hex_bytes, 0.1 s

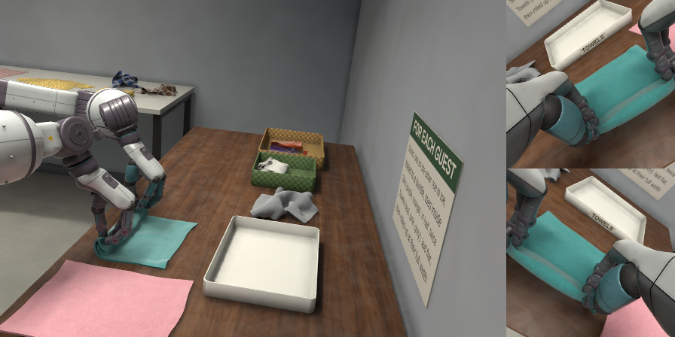R -293 550 1010, -16 99 4, 98 16 -8, 0, tips 22 45 154, 30 66 155, 6 65 154. L -262 550 1188, -18 98 0, -96 -17 22, 0, tips 21 -44 154, 30 -64 155, 6 -63 154. Base. Camera 1402, 3 33 94, 100 -9 0

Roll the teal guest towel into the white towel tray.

7F982F7E688481E812FFF8008008008008008008008008007FE7DF7E57758257F5FFF800800800800800800800800800800800800
